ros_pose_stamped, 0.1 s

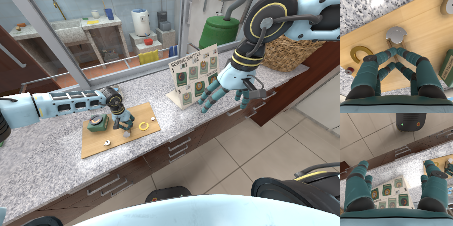R 351 -216 316, 0 0 -100, 0 100 0, 112, tips 19 -66 131, 19 66 131, -19 66 131, -19 -66 131. L 493 180 39, 0 0 -100, 12 99 0, 0, tips 19 7 130, 19 -6 130, -19 -8 130, -19 5 130. Base. Camera 128 -11 590, 60 -9 -79, -14 -99 0
right_pose: {position: {x: 0.3512, y: -0.2156, z: 0.3157}, orientation: {x: -0.002, y: -1.000, z: -0.001, w: 0.000}}
right_gripper: {position: 0.1117}
right_thumb: {thumb_x: 0.0186, thumb_y: -0.0659, thumb_z: 0.1312}
right_index: {index_x: 0.0186, index_y: 0.0657, index_z: 0.1312}
right_middle: {middle_x: -0.0186, middle_y: 0.0657, middle_z: 0.1312}
right_ring: {ring_x: -0.0186, ring_y: -0.0657, ring_z: 0.1312}
left_pose: {position: {x: 0.4934, y: 0.1797, z: 0.0391}, orientation: {x: -0.060, y: -0.998, z: 0.001, w: 0.002}}
left_gripper: {position: 0.0000}
left_thumb: {thumb_x: 0.0186, thumb_y: 0.0074, thumb_z: 0.1302}
left_index: {index_x: 0.0186, index_y: -0.0057, index_z: 0.1302}
left_middle: {middle_x: -0.0186, middle_y: -0.0085, middle_z: 0.1301}
left_ring: {ring_x: -0.0186, ring_y: 0.0047, ring_z: 0.1304}
base: {forward: 0.0000, left: 0.0000, turn_left: 0.000}

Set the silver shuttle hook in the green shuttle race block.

right_pose: {position: {x: 0.3512, y: -0.2157, z: 0.3157}, orientation: {x: -0.001, y: -1.000, z: -0.001, w: 0.000}}
left_pose: {position: {x: 0.4916, y: 0.1799, z: 0.0295}, orientation: {x: -0.060, y: -0.998, z: 0.001, w: 0.002}}
left_thumb: {thumb_x: 0.0186, thumb_y: 0.0055, thumb_z: 0.1294}
left_index: {index_x: 0.0186, index_y: -0.0023, index_z: 0.1286}
left_middle: {middle_x: -0.0186, middle_y: -0.0054, middle_z: 0.1288}
left_ring: {ring_x: -0.0186, ring_y: 0.0006, ring_z: 0.1291}
base: {forward: 0.0000, left: -0.0001, turn_left: 0.000}
